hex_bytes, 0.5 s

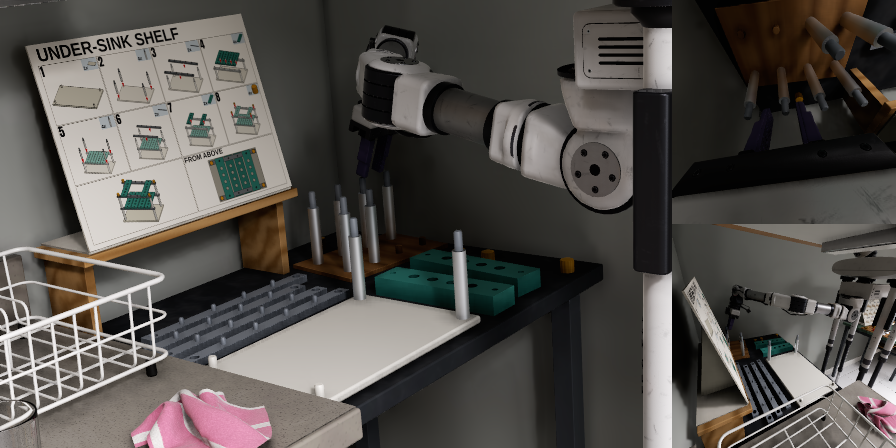R 27 389 1878, -26 94 23, -66 0 -75, 33. Base. Camera 1406, -2 25 97, 100 9 0

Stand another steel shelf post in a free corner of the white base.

80C80BB89800800800B2B800800800
